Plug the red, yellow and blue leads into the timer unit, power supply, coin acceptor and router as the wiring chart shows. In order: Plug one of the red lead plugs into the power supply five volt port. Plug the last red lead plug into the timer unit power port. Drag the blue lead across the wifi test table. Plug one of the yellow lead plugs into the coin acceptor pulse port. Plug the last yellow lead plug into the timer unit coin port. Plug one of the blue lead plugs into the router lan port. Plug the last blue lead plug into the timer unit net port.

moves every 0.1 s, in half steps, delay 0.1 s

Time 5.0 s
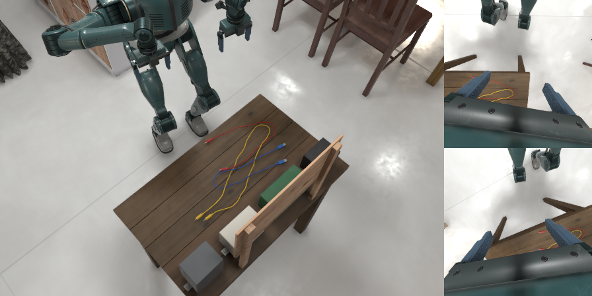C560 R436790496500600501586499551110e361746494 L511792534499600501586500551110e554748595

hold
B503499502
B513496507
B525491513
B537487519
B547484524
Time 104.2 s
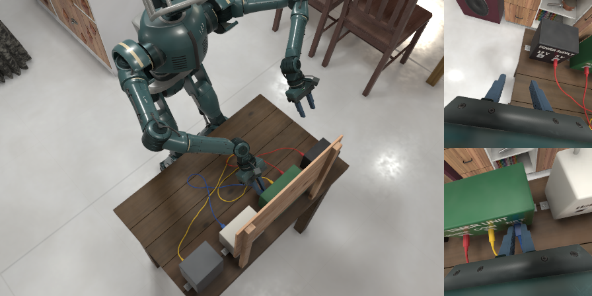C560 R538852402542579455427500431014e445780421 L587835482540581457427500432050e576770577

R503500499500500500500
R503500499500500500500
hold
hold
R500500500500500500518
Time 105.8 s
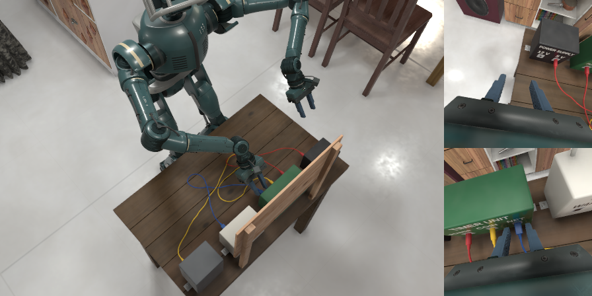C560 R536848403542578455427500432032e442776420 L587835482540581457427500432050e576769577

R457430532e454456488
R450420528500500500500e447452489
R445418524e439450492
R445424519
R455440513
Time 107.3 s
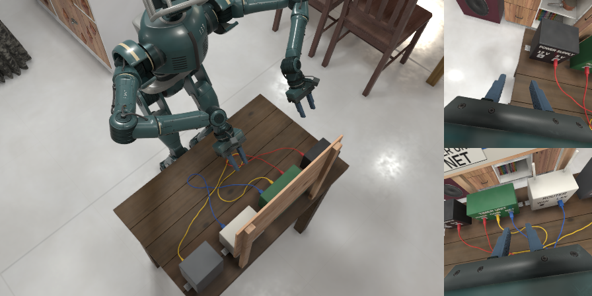C560 R517819413542578455427500432032e422761418 L587835482540581457427500432050e576770577

hold
hold
hold
hold
hold
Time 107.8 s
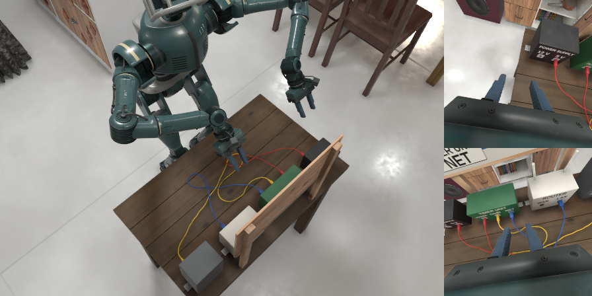C560 R517819413542578455427500432032e422761418 L587835482540581457427500432050e576770577

done
